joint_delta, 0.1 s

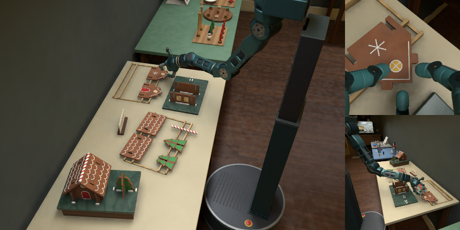R joints 21 21 63 52 -29 85, 646 -197 69, 53 -35 -77, -80 -51 -32, 40, tips 0 -28 152, 24 14 153, -24 14 152. Torso joints 813. Base. Camera -106 1367 1284, 31 -67 -68, -91 -42 0

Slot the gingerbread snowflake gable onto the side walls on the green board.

R498500501493502503499t500500500i500500500m500500500 B500500500
